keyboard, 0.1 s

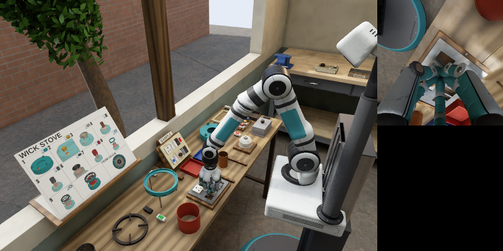R 59 981 926, 0 100 0, -61 0 79, 9, tips 0 -13 145, 11 -4 145, 8 11 144, -7 9 145, -12 -4 144. Base. Camera 1056, -3 54 84, 100 5 0

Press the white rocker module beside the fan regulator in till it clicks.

> f3 z5
